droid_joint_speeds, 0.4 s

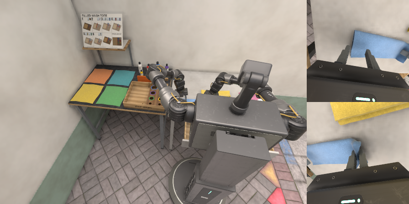R joints 81 -2 -106 61 -61 7 -32, 562 29 809, -3 22 -98, 13 -97 -22, 9. L joints 90 37 -118 96 -51 3 -25, 530 247 828, 3 -22 -97, 12 -97 22, 47. Torso joints 746. Base. Camera -435 239 1855, 64 20 -74, 23 -97 -6

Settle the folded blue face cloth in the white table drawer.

[0.01, 0.01, 0.01, 0.02, -0.01, 0.00, 0.01, 0.95, -0.07, -0.05, -0.04, -0.08, 0.08, -0.02, -0.04, 0.57, -0.008, 0.000, 0.000, 0.000]
